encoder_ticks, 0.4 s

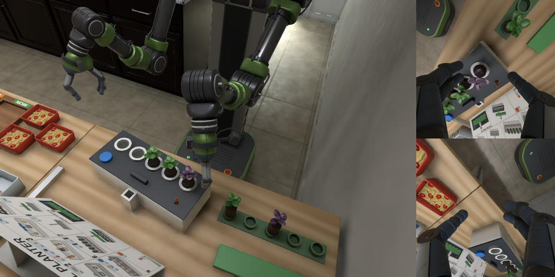R joints 13 21 121 -7 -102 -161, 561 -324 151, 8 12 -99, -84 54 0, 60, tips 0 -39 145, 12 38 146, -12 38 146. L joints -8 44 87 -24 -98 -150, 708 174 185, -1 -1 -100, 85 53 -1, 75, tips 0 47 145, 12 -45 147, -12 -45 147. Torso joints 578. Base. Camera 1100 322 788, -62 -22 -75, -39 92 6
2195,2292,3425,1971,886,220,60,0,-39,145,12,38,146,-12,38,146,1955,2549,3033,1773,937,341,75,0,47,145,12,-45,147,-12,-45,147,578,0,0,2048

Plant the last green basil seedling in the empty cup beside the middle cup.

2195,2292,3425,1971,886,219,60,0,-39,145,12,38,146,-12,39,146,2058,2515,3020,1806,1007,308,75,0,47,145,12,-45,147,-12,-45,146,578,0,0,2048
